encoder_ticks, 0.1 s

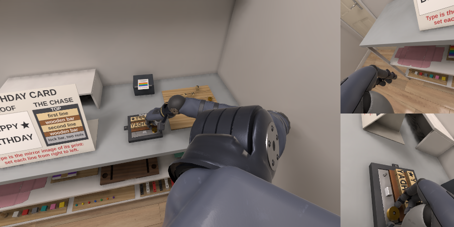R joints -34 50 18 116 48 -50 6, 377 -428 34, -1 0 -100, 100 7 -1, 16, tips 15 25 124, 15 69 126, 6 43 72, -10 42 62, -22 39 57. L joints 57 46 -70 95 38 -62 54, 610 227 100, 0 0 -100, -100 0 0, 96, tips 15 12 123, 21 -106 124, 4 -106 125, -13 -107 122, -28 -104 102. Torso joints 796. Base. Head -60 48. Camera 88 -69 655, 33 -58 -75, -87 -50 0
1656,2617,2258,3368,2591,1483,2116,16,15,25,124,15,69,126,6,43,72,-10,42,62,-22,39,57,2696,2574,1246,3129,2485,1340,2659,96,15,12,123,21,-106,124,4,-106,125,-13,-107,122,-28,-104,102,796,0,0,2048,1362,2597

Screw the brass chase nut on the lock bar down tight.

1617,2751,2240,3290,2907,1579,1773,15,15,25,124,15,68,125,6,43,73,-10,42,63,-21,39,58,2697,2574,1246,3130,2484,1339,2659,96,15,12,123,21,-106,124,4,-106,125,-13,-107,122,-28,-104,102,795,0,0,2048,1363,2597
